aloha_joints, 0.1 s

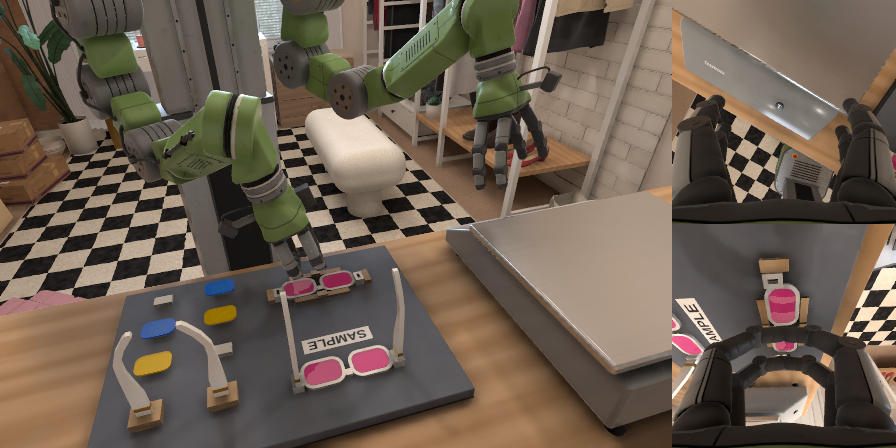R joints -15 -21 69 71 144 137 -15, 485 -25 65, 8 30 -95, -96 27 0, 0, tips 19 -4 129, 18 5 129, -18 5 130, -18 -5 130. L joints 17 -17 82 66 127 139 -145, 549 334 169, 34 11 -93, 26 -97 -1, 126, tips 18 74 147, 18 -74 147, -18 -74 147, -18 74 147. Torso joints 673. Base. Camera 954 -217 469, -74 39 -55, 48 87 -4
[0.297, -0.294, 1.427, 1.146, 2.215, 2.429, -2.536, 1.00, 0.018, 0.074, 0.147, 0.018, -0.074, 0.147, -0.018, -0.074, 0.147, -0.018, 0.074, 0.147, -0.265, -0.366, 1.199, 1.238, 2.510, 2.396, -0.263, 0.00, 0.019, -0.004, 0.129, 0.018, 0.005, 0.129, -0.018, 0.005, 0.130, -0.018, -0.005, 0.130, 0.673, 0.000, 0.000, 0.000]

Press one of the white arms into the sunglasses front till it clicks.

[0.297, -0.293, 1.426, 1.146, 2.216, 2.429, -2.535, 1.00, 0.018, 0.074, 0.147, 0.018, -0.074, 0.147, -0.018, -0.074, 0.147, -0.018, 0.074, 0.147, -0.264, -0.365, 1.199, 1.238, 2.511, 2.396, -0.263, 0.00, 0.019, -0.007, 0.131, 0.018, 0.000, 0.128, -0.018, -0.002, 0.128, -0.018, 0.002, 0.128, 0.673, 0.000, 0.000, 0.000]
